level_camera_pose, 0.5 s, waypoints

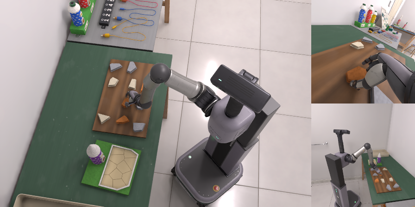R -185 1660 859, -53 85 -5, -10 0 100, 38, tips 13 5 104, 13 74 105, 5 37 62, -8 34 56. Base. Camera 2614, -1 89 45, 100 1 0
R454915465447585495490500600038t500500500i500500500m500500500r500500500 B500500500

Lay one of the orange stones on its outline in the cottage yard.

R454918465447585495490500600015t500510500i500490500m500500499r500500499
